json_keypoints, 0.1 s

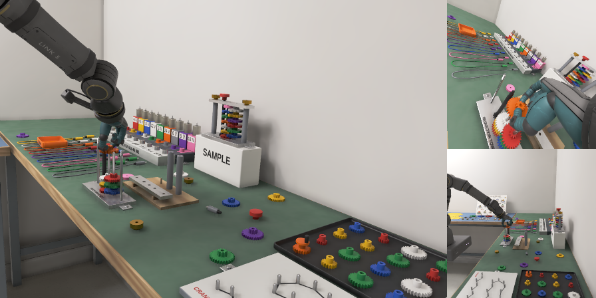R 469 166 113, -10 25 -96, 85 52 5, 6, tips 15 25 90, 15 51 92, 6 37 56. Base. Camera 122 -702 333, 61 76 -22, 79 -61 7
{"arm": {"points": [481.3, 135.5, 228.8, 458.2, 158.8, 112.7, 480.3, 172.3, 113.9], "thumb": [14.8, 25.4, 89.8], "index": [14.9, 50.9, 91.9], "middle": [5.6, 36.8, 56.3]}, "base": [0.0, 0.0, 0.000]}

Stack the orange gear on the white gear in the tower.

{"arm": {"points": [480.8, 135.1, 227.0, 458.6, 159.1, 110.9, 478.9, 171.4, 112.0], "thumb": [14.7, 26.3, 89.0], "index": [15.0, 48.6, 90.8], "middle": [5.7, 36.8, 56.4]}, "base": [0.0, -0.2, 0.000]}
